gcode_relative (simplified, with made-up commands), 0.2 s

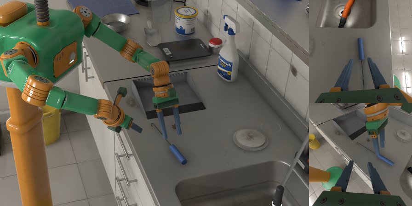R 404 -26 120, 5 68 -73, 100 -7 -1, 44. L 506 75 63, 38 -28 -88, -60 -80 0, 44. Camera 1076 -1223 1171, -36 74 -57, 89 45 2

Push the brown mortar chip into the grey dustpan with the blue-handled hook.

T2 G91 G1 X9.0 Y-9.5 Z-23.7
